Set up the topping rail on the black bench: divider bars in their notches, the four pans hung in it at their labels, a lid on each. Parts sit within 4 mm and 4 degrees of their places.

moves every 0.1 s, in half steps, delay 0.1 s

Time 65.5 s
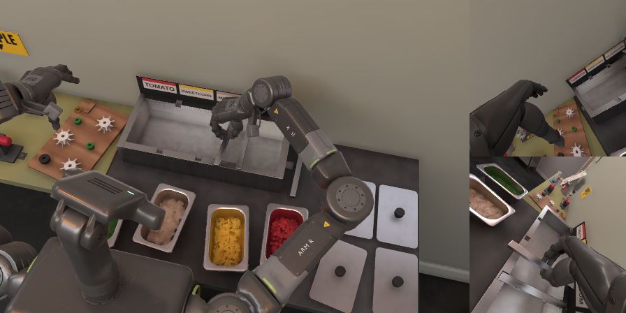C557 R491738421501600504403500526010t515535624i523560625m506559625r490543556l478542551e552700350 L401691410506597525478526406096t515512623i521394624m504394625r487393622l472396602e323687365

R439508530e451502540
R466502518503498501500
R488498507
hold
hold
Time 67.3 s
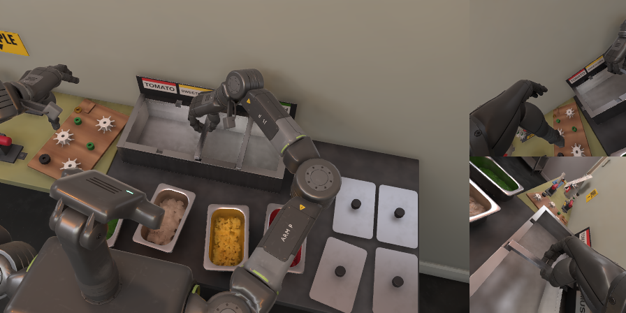C557 R478744430501600505402500519009t515535624i523560625m506559625r490543556l478542551e540702360 L401691410506597525478526406096t515512623i521394624m504394625r487393622l472396602e323687365

R509500495
R509500495
R510498493498500501500
R507498492496500502500
R503502494492500502500
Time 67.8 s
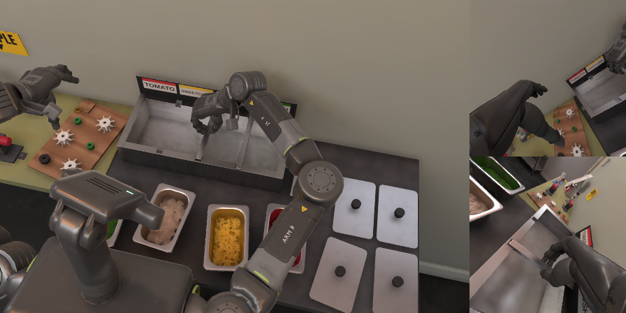C557 R480745429500600504402499519009t515535624i523560625m506559625r490543556l478542551e542703359 L401691410506597525478526406096t515512623i521394624m504394625r487393622l472396602e323687365

R502506495490500503500
R498506496492500502500
R496504497
R494502497
R494500497
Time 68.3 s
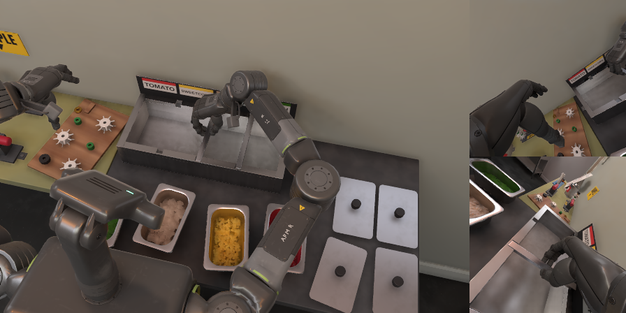C557 R479746429499600499402499520009t515534624i523560625m506559625r490543556l478542551e540704360 L401691410506597525478526406096t515512623i521394624m504394625r487393622l472396602e323687365

R493500499
hold
R500502500
R504502500t501521492m500491496
R504504500
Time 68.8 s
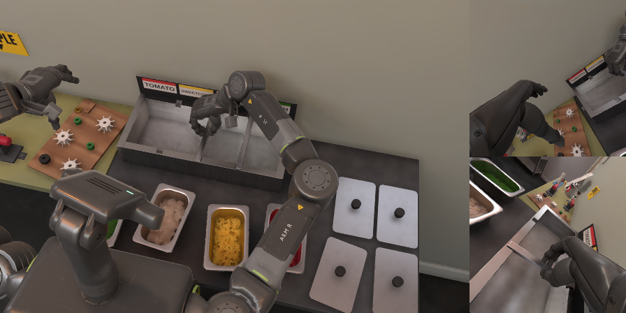C557 R479747429499600499402499519009t515534624i523559625m506559625r490543556l478542551e539704360 L401691410506597525478526406096t515512623i521394624m504394625r487393622l472396602e323687365

R505504497
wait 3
Rt500511497i499495498m499495498
Rt501500500i500499500m500499500
Rt500499500i500501500m500501500
Rt500498500i500502500m500502500
Rt500498500i500502500m500502500
Rt500498500i500503500m500503500
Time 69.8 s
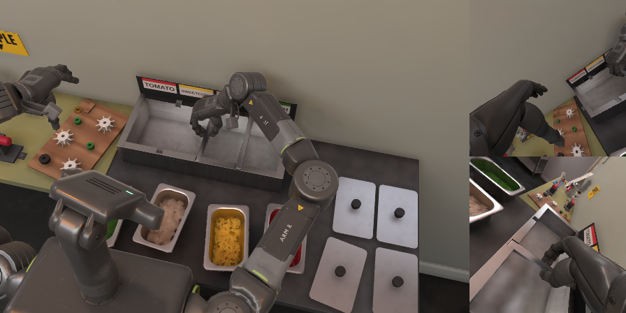C557 R479748429499600499402499520015t515532625i523562625m507561626r490543556l478542551e540705360 L401691410506597525478526406096t515512623i521394624m504394625r487393622l472396602e323687365

Rt500492500i500508500m500508500r500500503l501498502
Rt500487500i500513500m500513500r500499504l500499503
Rt500483500i500517500m500517500r500498507l501498506
Rt500482500i500518500m499518500l500499503
Rt500482500i500518500m499518500r500500503l501498503
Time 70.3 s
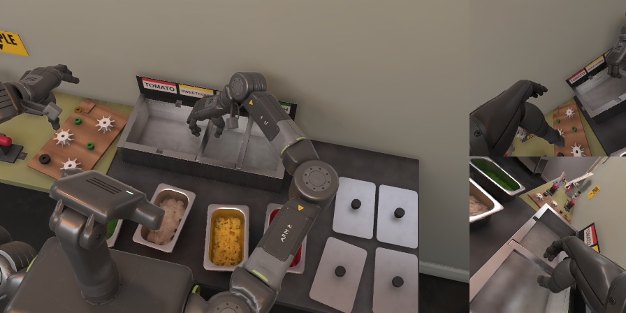C557 R479748429499600499402499520045t515517625i523577625m507577626r490541561l478540555e540705360 L401691410506597525478526406096t515512623i521394624m504394625r487393622l472396602e323687365

Rt500485500i500514500m500515500r500500502l501499503
Rr500500502
Rl500500502
Rr500500502l500500501
hold
R501490497
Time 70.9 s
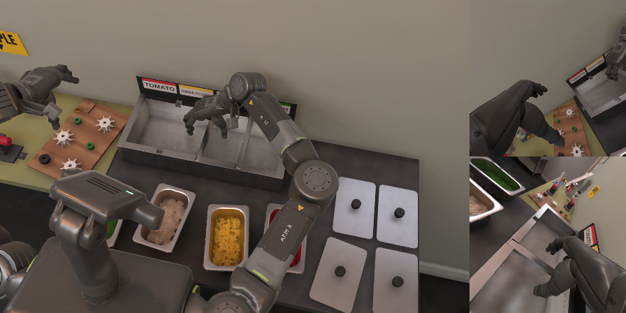C557 R479748429499600499402499520080t515500625i523594625m507595626r490541566l479539559e540705360 L401691410506597525478526406096t515512623i521394624m504394625r487393622l472396602e323687365

R501478497
R512466496
R533460489
R562466480500502500500
R588480473
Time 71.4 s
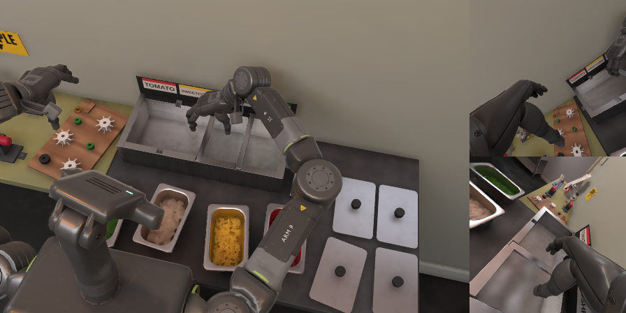C557 R483742428499600499402499520080t515500625i523594625m507595626r490541566l479539559e541702359 L401691410506597525478526406096t515512623i521394624m504394625r487393622l472396602e323687365

R604494469500502500500
R608498469500502500500
R610498468500504500500
R610498468
R607498468500504500500
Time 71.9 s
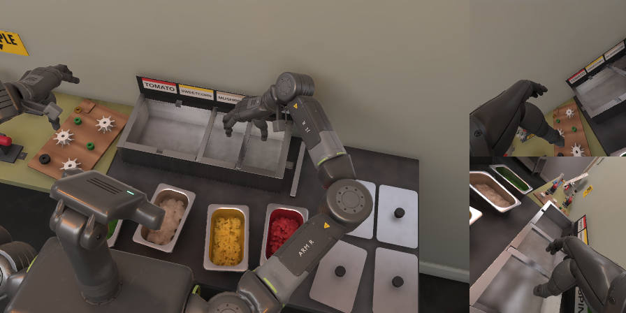C557 R509740421499600499403499522080t515500625i523594625m507595626r490541566l479539559e554703348 L401691410506597525478526406096t515512623i521394624m504394625r487393622l472396602e323687365

R607498468
R606498469499504498500
R608498469
R607506470501504497500
R600522471
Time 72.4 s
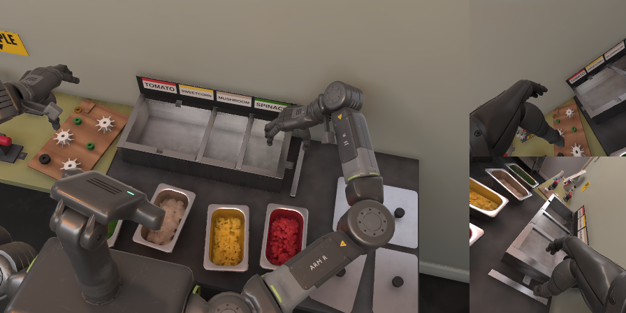C557 R539741413499600500403499525080t515500625i523594625m507595626r490541566l479539559e564704335 L401691410506597525478526406096t515512623i521394624m504394625r487393622l472396602e323687365

R582548475501504497500
R554570482
R529574491500502500500
R512558496500502500500
R501534497
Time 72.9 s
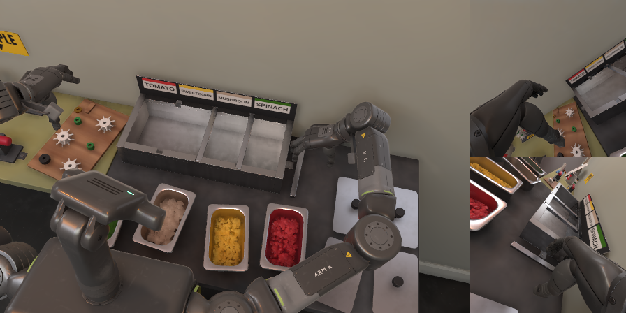C557 R552755410499600500404500527080t515500625i523594625m507595626r490541566l479539559e567709331 L402691410506597525478526406096t515512623i521394624m504394625r487393622l472396602e323687365

R496514497
hold
hold
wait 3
R497494499
hold
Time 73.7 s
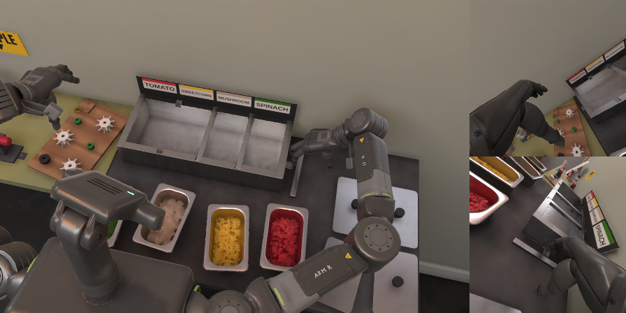C557 R552758409500600500404500528080t515500625i523594625m507595626r490541566l479539559e567711330 L402691410506597525478526406096t515512623i521394624m504394625r487393622l472396602e323687365

R497496499
hold
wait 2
R498498488t500495500i500505500m500505500
R496498475
R495498469
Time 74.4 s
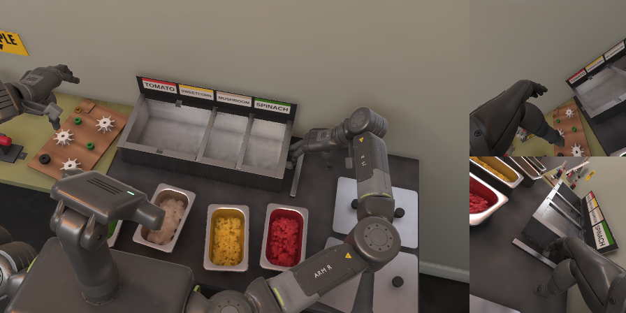C557 R551758408500600500404500528085t514497625i523597626m507597626r490541566l479539559e568711328 L402691410506597525478526406096t515512623i521394624m504394625r487393622l472396602e323687365

R494498472500498500500
R495498482
R498498492
hold
hold
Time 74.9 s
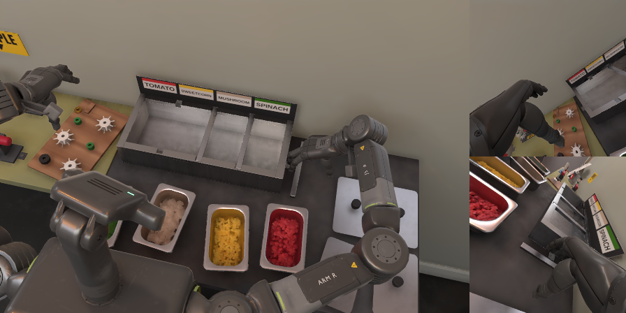C557 R551758404500600500404500527090t514494625i523599625m507599626r490541566l479539559e570712325 L402691410506597525478526406096t515512623i521394624m504394625r487393622l472396602e323687365

hold
R499510498
R500522500
R502528499
R502524499e500502500
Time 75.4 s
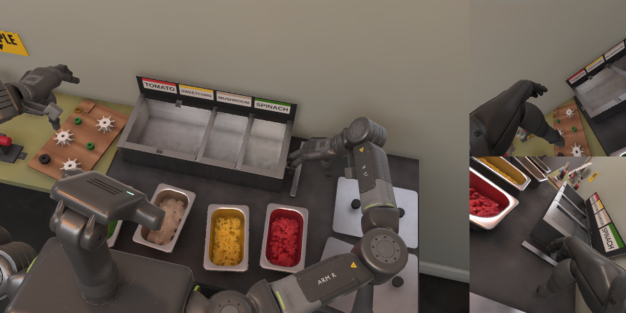C557 R551762404500600500404500527090t514494625i523599625m507599626r490541566l479539559e569713325 L402691410506597525478526406096t515512623i521394624m504394625r487393622l472396602e323687365

R503520496
R504514498
R505508497
R507504496
hold
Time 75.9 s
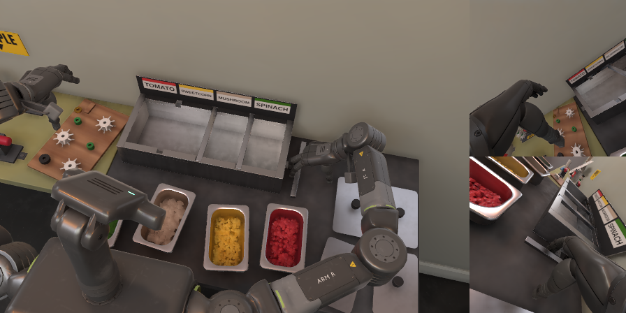C557 R552766404500600500404500527090t514494625i523599625m507599626r490541566l479539559e570713325 L402691410506597525478526406096t515512623i521394624m504394625r487393622l472396602e323687365

hold
hold
Rt501501500i500497500m499498500
Rt501507500i500492500m499493500
Rt500510500i500488500m500489500
Rt500510500i500489500m500489500
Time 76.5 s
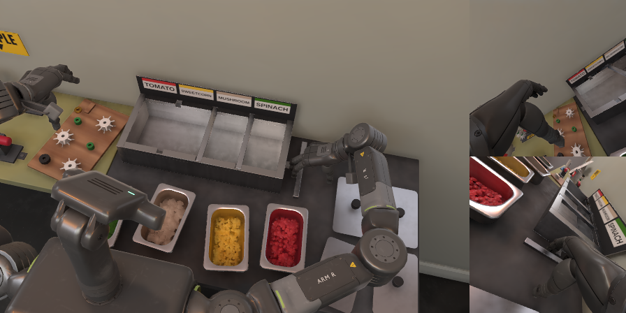C557 R553766404500600500404500527081t515498625i523594626m506595626r490541566l479539559e570714325 L402691410506597525478526406096t515512623i521394624m504394625r487393622l472396602e323687365

Rt500509500i500489500m500489500
Rt500509500i500489500m500488500
Rt500509500i500489500m500488500
Rt500508500i500488500m500487500
Rt500509500i500488500m500487500
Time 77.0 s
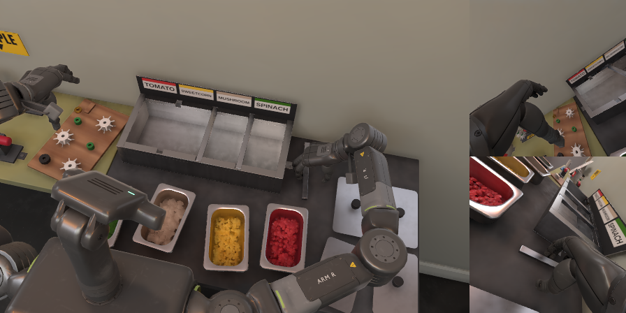C557 R553766404500600500404500527046t515514625i523574626m506576626r490541566l479539559e570713325 L402691410506597525478526406096t515512623i521394624m504394625r487393622l472396602e323687365

Rt500509500i500494500m500494500
Rt500510499i500495499m500494499
Rt500502499
Rt501507498i500494499m500493498r500500498l500501499
Rt501513496i499491498m500491497r500500497l501500497
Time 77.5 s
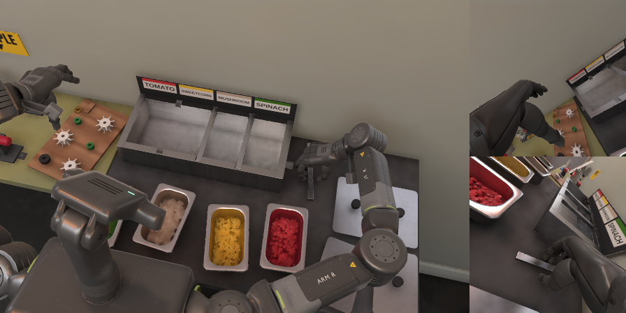C557 R553766404500600500404500527026t515524624i523565625m506565625r490541566l479539559e570713325 L402691410506597525478526406096t515512623i521394624m504394625r487393622l472396602e323687365

Rt501519495i499490497m500490496l501500497
Rt501515496i499493498r500500497l501500497
Ri500493499m499491498r500500497l501500497
R496498500t500507498i500494499m499493498
R491498500t500504499i500495499m499494499r500500497l500500498
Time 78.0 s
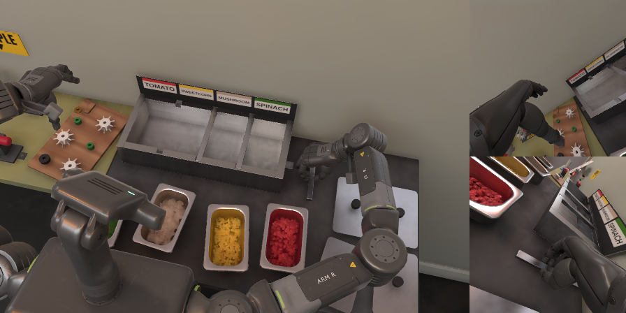C557 R552766404500600500404500527011t516533622i523558624m506559624r490541561l480539555e570713325 L402691410506597525478526406096t515512623i521394624m504394625r487393622l472396602e323687365

R488498502t500502500i500498500m500497500l500500498
R488498502t500500501i500500501m500499500r500501497l500501498
R488498502t500499501i500501501m501500501
R488500502t500498500m500501500l500501500
R488498502t500501500i500498500m500498501r500501501l500501501
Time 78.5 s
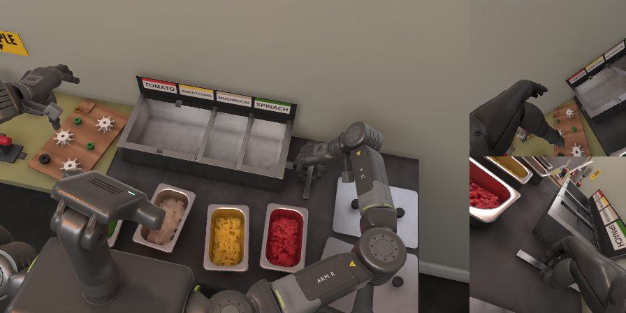C557 R550766404500600500404500527014t516530624i523558625m506558625r490541558l479540552e569713325 L402691410506597525478526406096t515512623i521394624m504394625r487393622l472396602e323687365

R489498501t499501500m500498500r500500502l500500502
R493496499t499501500i500502500m500501500r500500503l500500503
Ri500499500m500499500r500499503l500499503
R499498498t500501500r500499503
Ri500502500m500503500l500500502
